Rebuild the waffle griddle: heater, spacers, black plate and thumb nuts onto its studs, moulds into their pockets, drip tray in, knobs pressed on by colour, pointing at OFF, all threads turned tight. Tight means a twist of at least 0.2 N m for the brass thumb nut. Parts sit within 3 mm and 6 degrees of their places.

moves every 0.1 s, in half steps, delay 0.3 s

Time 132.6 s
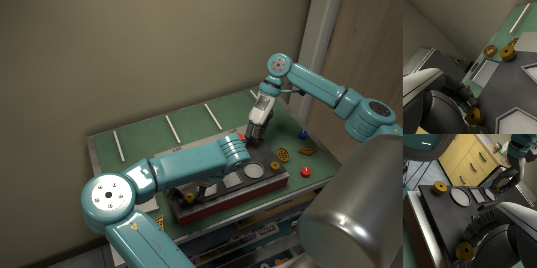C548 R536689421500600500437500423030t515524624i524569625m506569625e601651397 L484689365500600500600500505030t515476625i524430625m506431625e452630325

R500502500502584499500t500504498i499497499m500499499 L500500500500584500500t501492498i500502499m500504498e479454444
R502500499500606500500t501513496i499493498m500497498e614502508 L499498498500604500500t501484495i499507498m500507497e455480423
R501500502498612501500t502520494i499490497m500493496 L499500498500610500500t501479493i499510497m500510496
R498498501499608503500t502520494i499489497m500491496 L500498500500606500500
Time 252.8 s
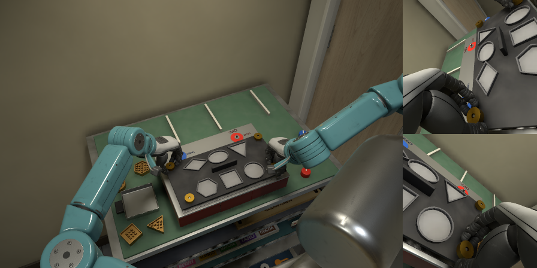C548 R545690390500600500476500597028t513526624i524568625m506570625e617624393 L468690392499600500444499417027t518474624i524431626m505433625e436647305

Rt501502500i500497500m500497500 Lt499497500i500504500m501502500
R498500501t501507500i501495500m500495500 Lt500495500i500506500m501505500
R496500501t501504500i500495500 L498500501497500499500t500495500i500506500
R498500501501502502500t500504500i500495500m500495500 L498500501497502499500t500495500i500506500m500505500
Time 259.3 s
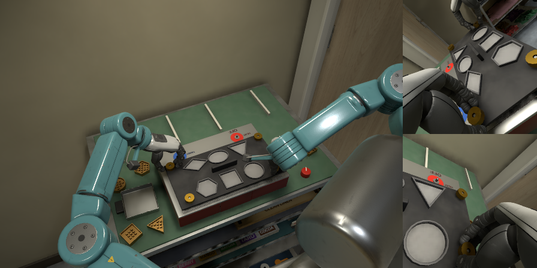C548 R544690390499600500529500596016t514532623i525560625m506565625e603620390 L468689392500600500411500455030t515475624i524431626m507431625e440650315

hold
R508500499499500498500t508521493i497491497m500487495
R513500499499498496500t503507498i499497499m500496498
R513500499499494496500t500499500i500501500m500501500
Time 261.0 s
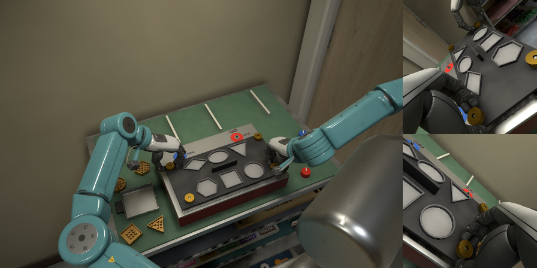C548 R546690390501600500470500596026t512526623i525567625m506568625e619622392 L468689392500600500411500455030t515475624i524431626m507431625e441649314

R497500499499506503500t500499500i500499500
R497500499498522501500t502511496i499494498m500494497
R497500499500538500500t503523492i499488497m499488495
R497500499500540500500t504531487i498485496m499484493e457490493
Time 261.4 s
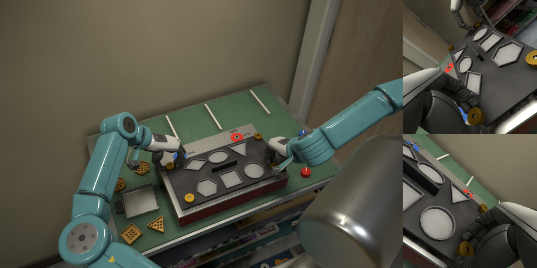C548 R545690390500600500471500596022t514530625i524570625m507565626e618622392 L468689392500600500411500455030t515475624i524431626m507431625e441649315

R498500501500536500500m499484493
R498500501500532500500t507529488m499483493
R500500500500528500500
R500500500500524500500t510529488m499482492
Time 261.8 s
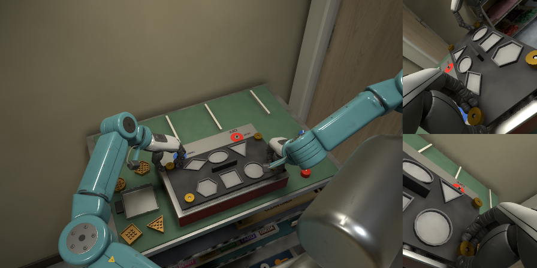C548 R545690390500600500492500600017t513532623i523564624m506565625e612621392 L468689392500600500411500455030t515475624i524431626m507431625e441649315

R500500500500520500500
R498500501500518500500
R498500501500516500500
R498498501500514500500t512529487i498489496m500485493
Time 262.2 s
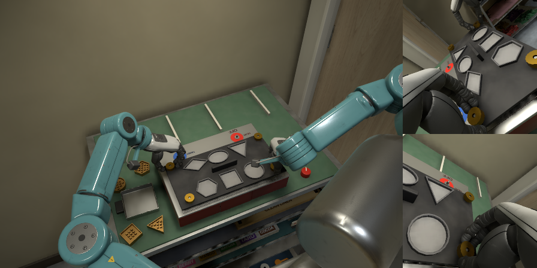C548 R545690390500600500512500599016t510533623i523564624m505564625e607620391 L468689392500600500411500455030t515475624i524431626m507431625e441649315

R498498501500514500500
R498500501500516500500
R496500501500516500500
R496498501500514500500t514529488i498488496m499484493
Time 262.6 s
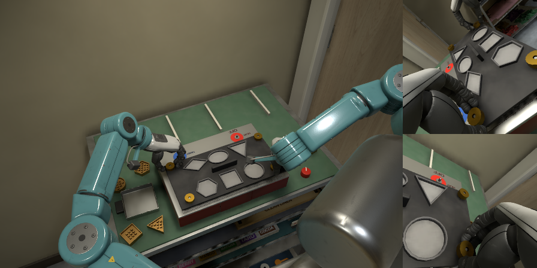C548 R545690390500600500523500597016t510533623i523564624m506563625e604621390 L468689392500600500411500455030t515475624i524431626m507431625e441649315

R496498501498510501500
R496500501498506501500
hold
Rt516529487
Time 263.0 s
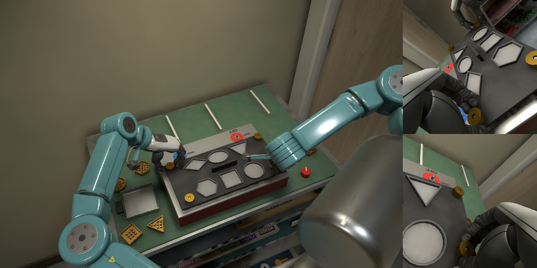C548 R545690390500600500533500594015t509533623i524564624m506563625e602621390 L468689392500600500411500455030t515475624i524431626m507431625e441649315

hold
R500500500500500500500
hold
hold
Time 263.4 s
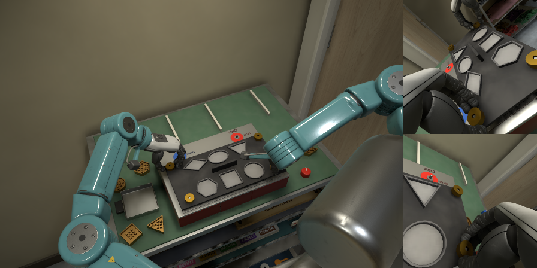C548 R545690390500600499535500594016t511533623i524564624m506564625e601621390 L468689392500600500411500455030t515475624i524431626m507431625e441649315

hold
R500500500500500500500t507529487i497487496
hold
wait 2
Rt506528488m500485493
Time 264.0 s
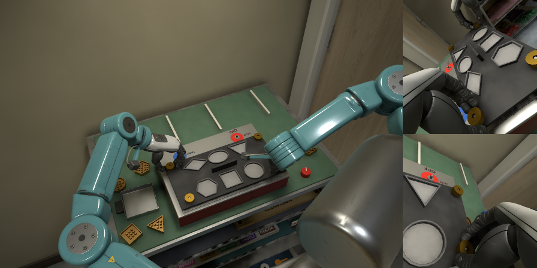C548 R545690390500600500534500594016t517533624i524565625m506563625e601621390 L468689392500600500411500455030t515475624i524431626m507431625e441649315

R498500501500496500500t503514496i499494498m500493497
R496498501501490502500t501500500i500501500m500499500
R496496501501488502500t500499500m500501500
R498494501500490500500t501499500i500502500m500502500
R498496501500494500500t501499499i500502500m500502499
Rt501498499i500503500m500503499 L500500500
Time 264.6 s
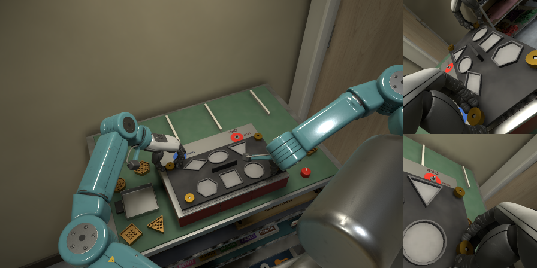C548 R545690390500600500529500596019t516531624i523566625m505564626e602621390 L468689392500600500411500455030t515475624i524431626m507431625e441649315

Rt500492500i500505501m500505500
Rt499493500m501505500
Rt499495501i500501500m501503500
R500500500500498500500
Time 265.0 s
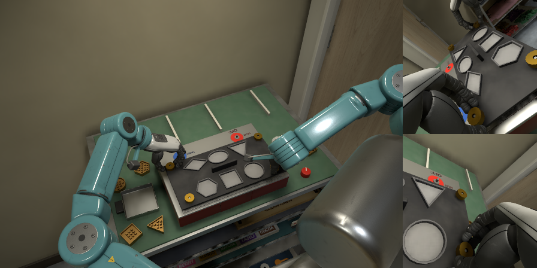C548 R545689390500600500526500597024t517529623i523568625m505567625e603621390 L468689392500600500411500455030t515475624i524431626m507431625e441649314

R502502499500488500500t499500501
R502504499500472500500
R502504499500440500500
R502502499500416500500e579508510
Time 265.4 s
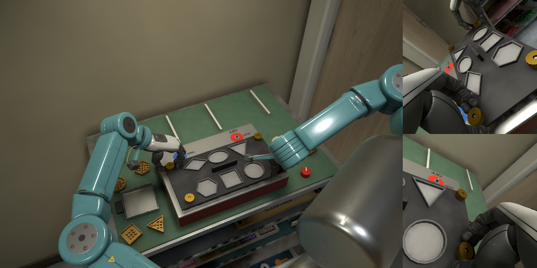C548 R544689390500600500524500597033t516522624i523570625m506571625e604621390 L468689392500600500411500455030t515475624i524431626m507431625e441649315

R502500499500438500500
R500500500500474500500
hold
hold
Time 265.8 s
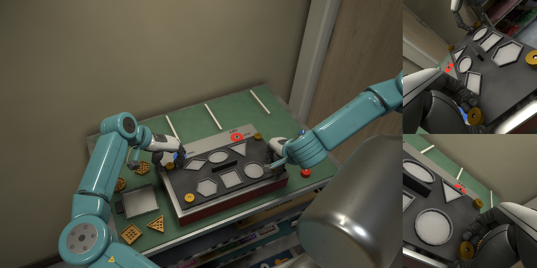C548 R545690390500600500480500598033t515523625i523570625m506571625e614622392 L468689392500600500411500455030t515475624i524431626m507431625e441650315

Rt500504499i501499500m500498500
R500500500500502500500t500510499i501493500m500492500
R500500500t500512499i500490500m500489500
R500500500500506500500t500507500m500492500
R500500500500522500500t501507498i499499499m500497498
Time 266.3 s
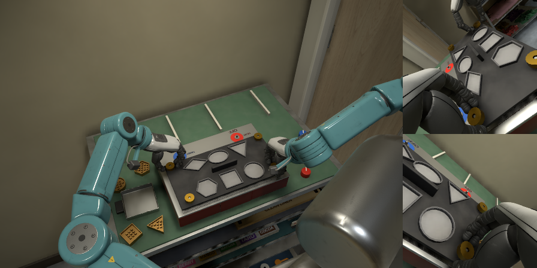C548 R545690390500600500475500597033t515523625i523570625m506571625e617622392 L468689392500600500411500455030t515475624i524431626m507431625e441650315

R500502500500538500500t502520492i498494497m499492495
R500502500500542500500t504533485i498488495m499486492
R500500500500538500500t505534483i498485494m499483492e463492493
R501498502500530500500t507535484i498483494m499481492
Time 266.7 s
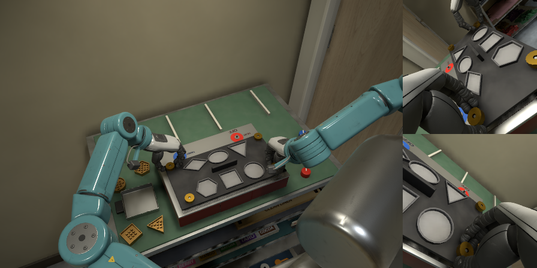C548 R545690390500600500482500598019t515530625i524564625m507565626e615622392 L468689392500600500411500455030t515475624i524431626m507431625e441650315

R501498502502526499500
R503498501500524500500t510534484
R503498501500522500500t511535483i496486495m499480491
R503500501500518500500
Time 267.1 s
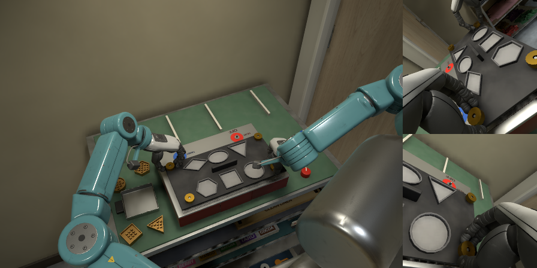C548 R544690390500600500509500600016t511533623i525562624m507566625e607621391 L468689392500600500411500455030t515475624i524431626m507431625e441649315

R503500501500516500500
R503500501499516498500t514535483
R503500501499516498500
R504500500500516500500
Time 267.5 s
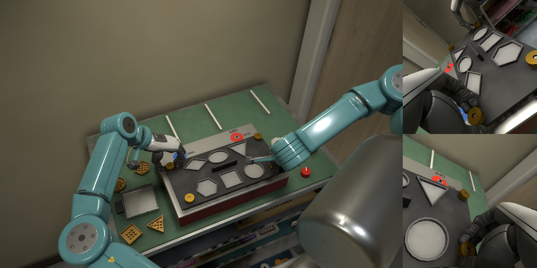C548 R544690390499600500523500597016t509533623i524561624m507566625e604621391 L468689392500600500411500455030t515475624i524431626m507431625e441649315

R504500500500516500500t515535482
R504500500499514498500
R504500500499510498500
R504500500500506500500t507534483
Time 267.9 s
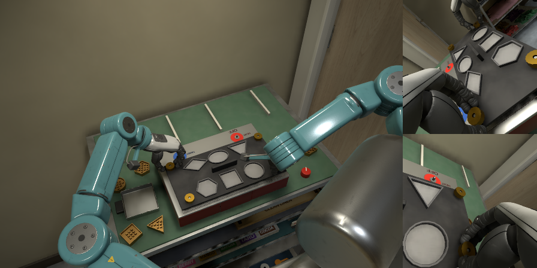C548 R544690390500600500533500594016t511533623i524561624m507566625e601622390 L468689392500600500411500455030t515475624i524431626m507431625e441649315

hold
hold
R508498499t502518494i499493498m499489496e505488496
R510498498497498499500t499500500i501500500m500500501e508480493
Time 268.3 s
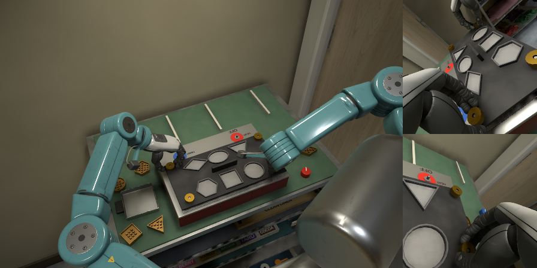C548 R544690390500600500540500592015t518534623i524561624m507566625e600622390 L468689392500600500411500455030t515475624i524431626m507431625e441649315

R510498498497492499500t499499500i500501500m500501500e510482494
R508500499499482498500t500499500i499501500m500502500e516484496
R506500500500448500500t499499499i499501499m500502499e542490503
R504500499500418500500t499499499i499502499m500503499
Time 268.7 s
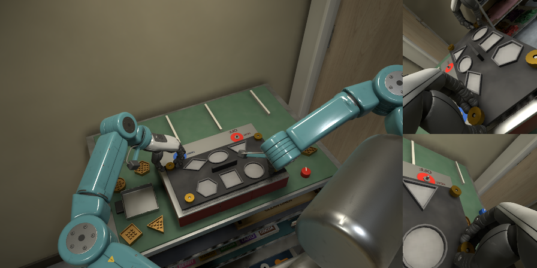C548 R544690390500600500540500592016t519533624i524562625m506565625e600620389 L468689392500600500411500455030t515475624i524431626m507431625e441649315

R504500499500436500500t499498499i499503499m500503500e560514516
R502500499500472500500t499498499m500501500
hold
Rt499500500m500499500
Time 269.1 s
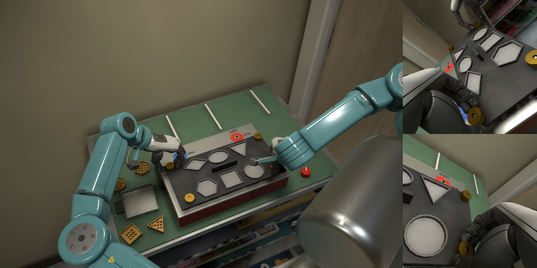C548 R545690390500600500507500600023t519529624i524566624m506568625e608618390 L468689392500600500411500455030t515475624i524431626m507431625e441649315

Rt499498501i500500501 L500496500t500503500i500498500m500498500
Rt498498501 L499482496i500497500m500497500
Rt498498501 L493466488t500503500
Ri500500501 L482458470
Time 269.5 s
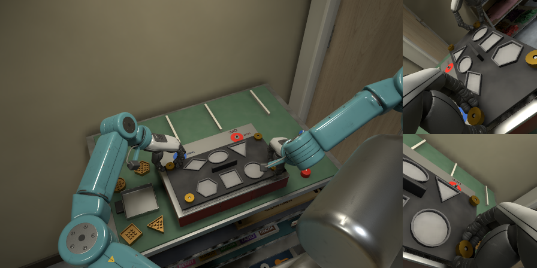C548 R545690390500600500494500600026t518527623i523568624m506569625e612620391 L468689392500600500411500455030t515475624i524431626m507431625e441649315

Ri500501500 L470460456
L470466454
L476474464
L488486479
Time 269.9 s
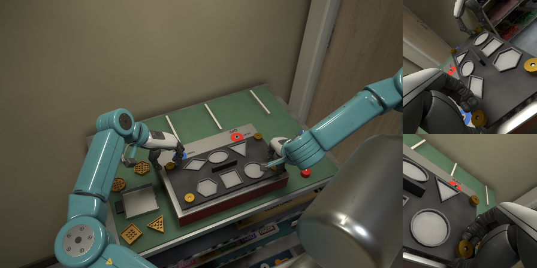C548 R545690390500600500494500600028t516525624i523568625m506569625e612620391 L467685391500600500411500455035t515478624i524428626m507428626e439647312

Rt499500500
hold
hold
Lt500501500i500498500
